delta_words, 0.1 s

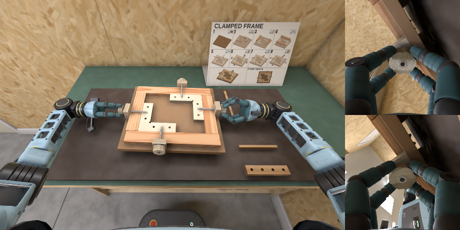R 211 447 376, -100 0 4, -3 82 -57, 19, tips 19 -17 130, 19 18 130, -19 17 131, -19 -17 131. L -212 447 369, 100 0 -5, 2 82 57, 19, tips 19 18 130, 19 -17 130, -19 -17 130, -19 18 130. Base. Head 0 52. Camera 530, 0 79 61, 100 0 0

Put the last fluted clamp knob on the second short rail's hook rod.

R right 3 tipaway 17 tipright 1 open 6t500496500i500504500m500504500r500496500 L left 1 tipnear 17 tipleft 1 open 5t500503500i500496500m500496500r500503500 B500500500 E500500
